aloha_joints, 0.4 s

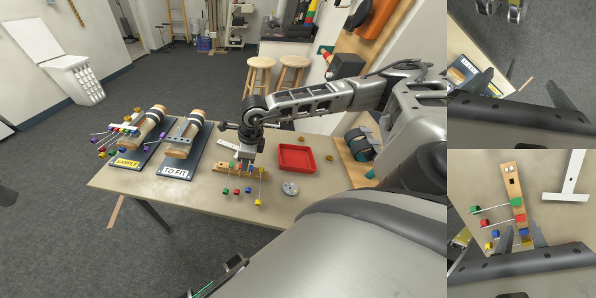R joints 84 68 -101 126 -104 78 12, 342 -265 875, 2 -2 -100, 74 -68 3, 34. L joints -30 126 50 123 -57 84 -125, 334 227 1095, 0 0 -100, 0 100 0, 110. Torso joints 411. Base. Head -31 47. Camera 108 -40 1284, 59 -35 -73, -51 -86 0
[-0.530, 2.201, 0.876, 2.141, -0.996, 1.475, -2.178, 1.00, 1.465, 1.194, -1.764, 2.199, -1.809, 1.366, 0.211, 0.31, 0.411, 0.000, 0.000, 0.000, -0.534, 0.824]

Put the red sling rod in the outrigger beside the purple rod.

[-0.530, 2.201, 0.875, 2.142, -0.996, 1.473, -2.177, 1.00, 1.452, 1.177, -1.827, 2.172, -1.854, 1.306, 0.226, 0.31, 0.412, 0.000, 0.000, 0.000, -0.534, 0.824]
